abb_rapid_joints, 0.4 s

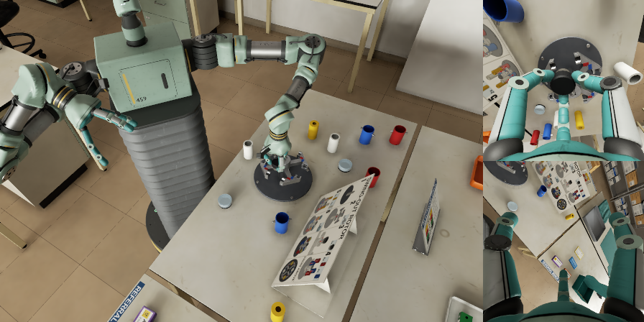R joints 83 43 -30 141 -124 113 -106, 384 -103 523, 48 61 -63, 87 -39 29, 142, tips 0 -82 147, 71 41 147, -71 41 147. L joints 94 73 -111 124 107 -89 133, 369 366 187, 1 0 -100, -58 -82 0, 32, tips 0 23 145, 21 -12 146, -22 -12 146. Torso joints 475. Base. Camera 1075 33 1159, -61 17 -78, 32 95 -4
T_ROB_R: MoveAbsJ [82.6,42.7,-29.5,140.7,-123.6,113.3,-105.6], vmax, fine, tool0;
T_ROB_R: g_MoveTo 142.1;
T_ROB_R: Set_thumb [0.0,-81.8,146.7];
T_ROB_R: Set_index [70.7,40.8,146.7];
T_ROB_R: Set_middle [-70.7,40.8,146.7];
T_ROB_L: MoveAbsJ [94.5,72.9,-111.3,124.0,107.2,-89.1,133.1], vmax, fine, tool0;
T_ROB_L: g_MoveTo 32.1;
T_ROB_L: Set_thumb [0.0,22.9,145.3];
T_ROB_L: Set_index [21.2,-12.2,146.0];
T_ROB_L: Set_middle [-21.6,-12.2,146.1];
Set_torso [475.3];
Set_base [0.0,0.0,0.0];

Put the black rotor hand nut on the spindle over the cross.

T_ROB_R: MoveAbsJ [82.5,42.7,-29.7,140.5,-123.7,113.2,-105.8], vmax, fine, tool0;
T_ROB_L: MoveAbsJ [94.1,86.0,-112.1,126.7,105.5,-89.7,138.4], vmax, fine, tool0;
T_ROB_L: g_MoveTo 17.6;
T_ROB_L: Set_thumb [0.0,-6.9,127.4];
T_ROB_L: Set_index [-17.8,8.8,115.0];
T_ROB_L: Set_middle [18.4,8.8,114.1];
